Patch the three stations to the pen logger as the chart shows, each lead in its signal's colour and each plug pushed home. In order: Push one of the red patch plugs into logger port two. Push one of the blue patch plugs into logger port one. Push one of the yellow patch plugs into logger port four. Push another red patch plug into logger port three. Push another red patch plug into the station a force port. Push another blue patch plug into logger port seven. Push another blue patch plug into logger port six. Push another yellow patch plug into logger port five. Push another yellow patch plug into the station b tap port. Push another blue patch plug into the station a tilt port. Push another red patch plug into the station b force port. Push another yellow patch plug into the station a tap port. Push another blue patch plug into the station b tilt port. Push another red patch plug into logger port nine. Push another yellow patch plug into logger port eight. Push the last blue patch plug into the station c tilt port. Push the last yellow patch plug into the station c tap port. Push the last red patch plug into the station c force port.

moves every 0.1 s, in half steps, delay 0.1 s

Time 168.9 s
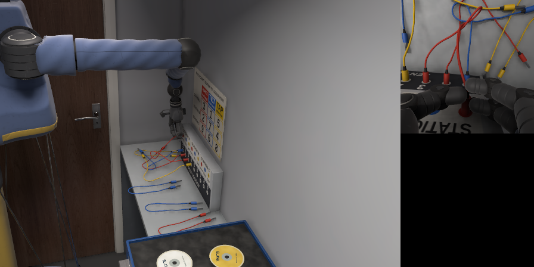C527 R482744725507600502468500595000t500488658i515506659m485514660e490606629

R496498500
R492498498
R490498499t500501499i500500499m500499499
Rt500497500i500506500m500502500
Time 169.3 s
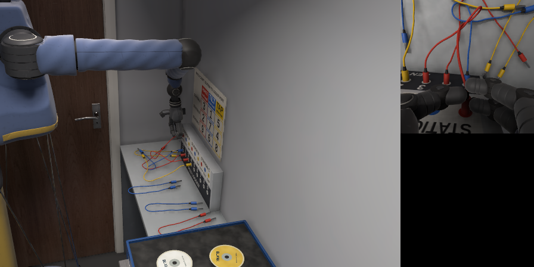C527 R482744725507600502468500595000t500488658i515506659m485514660e490606628

Rt500492501i500512500m500505500
Rt500491501i500513501m500506501
Rm500505501
hold
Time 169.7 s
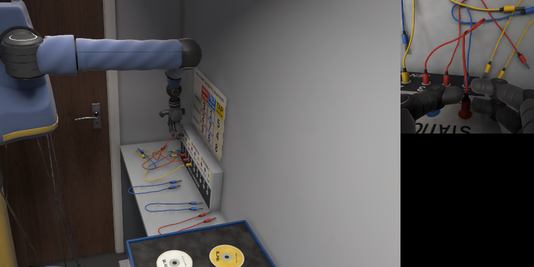C527 R481744725507600502468500595017t500479659i515519660m485519660e490606628

hold
Rt500499500
hold
hold
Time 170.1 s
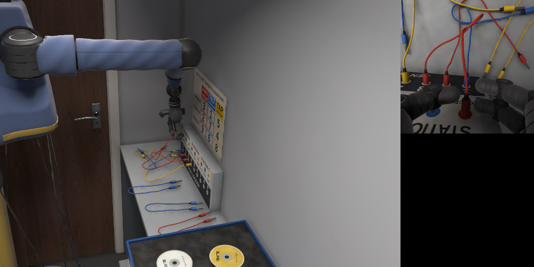C527 R481744725507600502468500595020t500478659i515521660m485520660e490606628

R497498499
hold
hold
hold
R490478499e500486500
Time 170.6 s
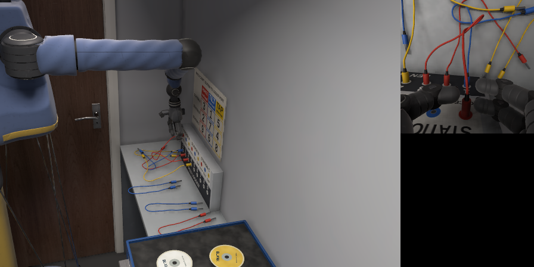C527 R481744725507600502468500595020t500478659i515521660m485520660e490606628

R487460493e503474494
R500456475499500503500e510474472
R516468450498500505500e518482446
R526488424498502505500e523492426
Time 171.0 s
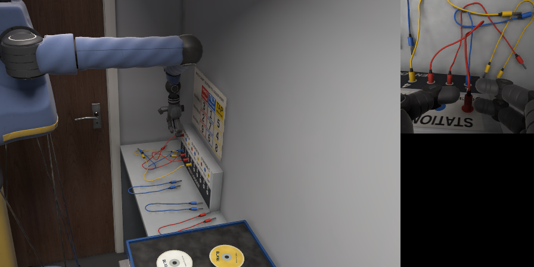C527 R481737721506600502468500595020t500478659i515521660m485520660e492600621

R532512405497506504500e522508417
R532530397498508501500e521516413
R528538398500508500500e518520412
R523540398500508500500e513524413
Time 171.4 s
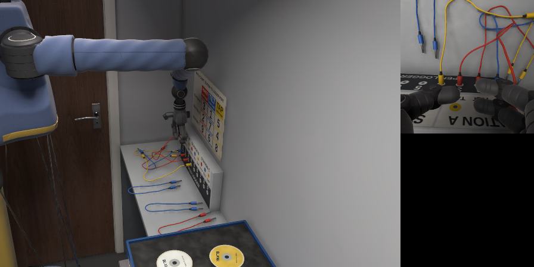C527 R489742697504600502473500596020t500478659i515521660m485520660e497601602

R524542395500508500500e510526410
R525542397499508498500e506524412
R528542393499508498500e502524409
R524542395500508500500e500522409
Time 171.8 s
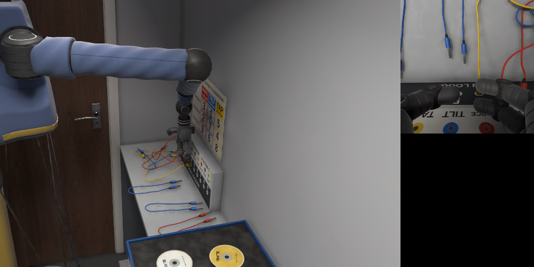C527 R496752674505600501479500598020t500478659i515521660m485520660e498606582

R527542396501508497500e496520411
R526544394499508498500
R524538400499508498500e486546400
R523536405499508498500e482548402
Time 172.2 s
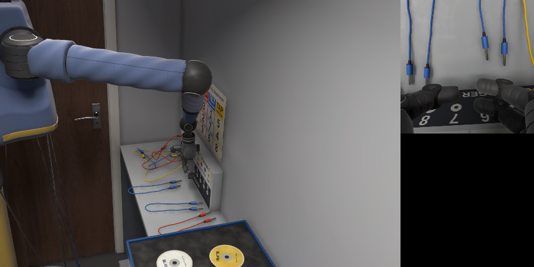C527 R502762651506600501485500599020t500478659i515521660m485520660e497612561

R521530413500506500500e483528420
R516516434502504499500
R511506453
R504500477
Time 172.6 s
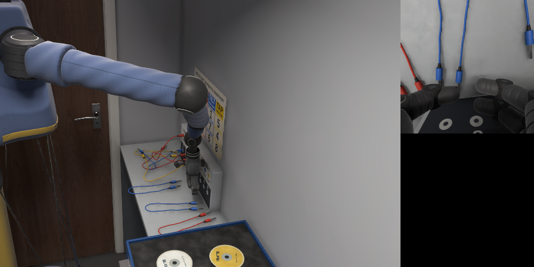C527 R507767636506600501488499599020t500478659i515521660m485520660e494616547

hold
hold
R497522506497504499500
R496548509497508499500
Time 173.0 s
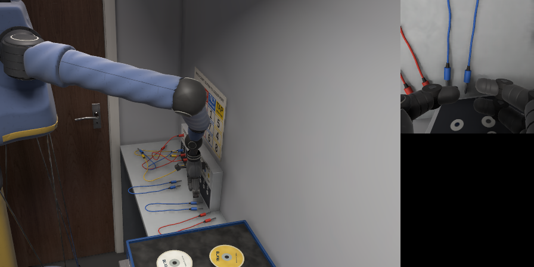C527 R507769635506600501490500599020t500478659i515521660m485520660e494617547

R495558507497508499500e502540529
R496552505e501530522
R495538503
R498522501
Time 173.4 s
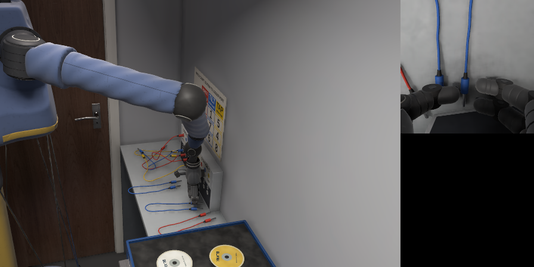C527 R507781636506600499493501600020t500478659i515521660m485520660e494624553

hold
R497500502
R497500504502494499500
R498500505502488499500
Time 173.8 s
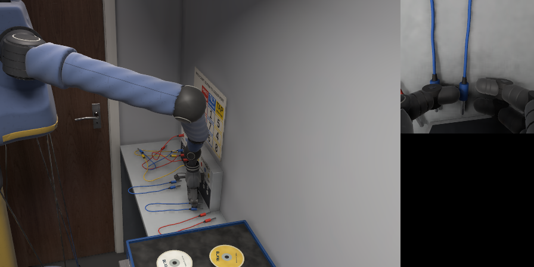C527 R507782636506600499492501600020t500478658i515521660m485520660e494625554

R498500505501486502500
R498500508501484502500
R497502511502484499500
R497504511502484499500
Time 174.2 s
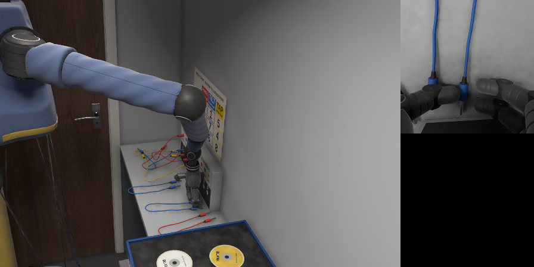C527 R507782638506600500482501598020t500478658i515521660m485520660e494625555

R495508512500484500500
R492508511500486500500
R492504507t500499501
hold
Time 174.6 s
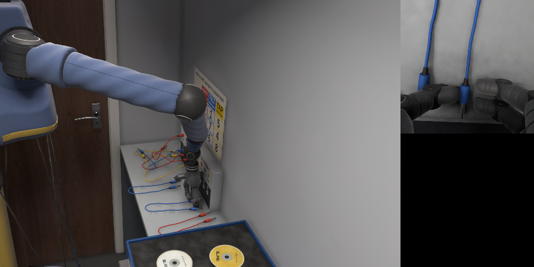C527 R506784640506600501471501596019t500478658i515519659m485520660e494625557

hold
Rt500505500i500497502m500495500
R497502499500498500500
R497498499i500497501m500495500
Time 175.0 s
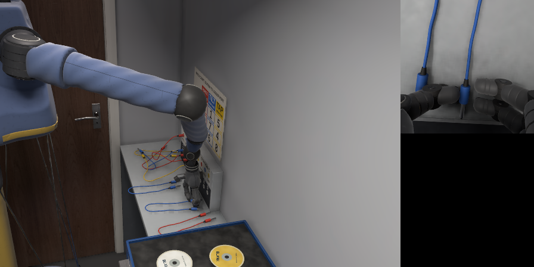C527 R506784640506600501471501596015t500480659i515518659m485518660e494625557

R499492498t500504500i500496501m500495500e501496502
R499490498t500499500i500496501m500495500e501496502
Ri500501500m500499499e501498502
Rt500502498i500499499m500499499
